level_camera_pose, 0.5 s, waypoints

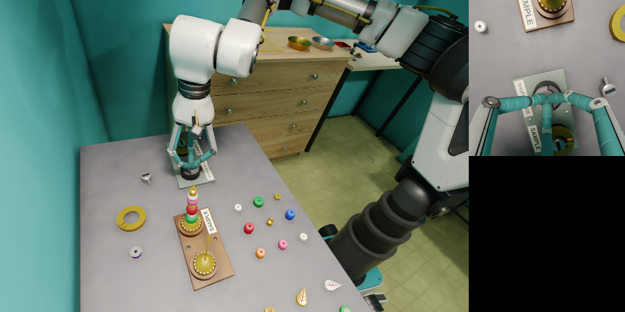R -38 450 412, 0 100 0, -94 0 34, 0, tips 0 -6 199, 5 4 199, -6 3 199. Base. Camera 493, 11 70 71, 99 -15 0
R490612353500600500406500534000t500500500i500500500m500500500 B500500500

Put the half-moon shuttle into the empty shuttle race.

R490615353500600500406500534000t500508497i489494495m511494495
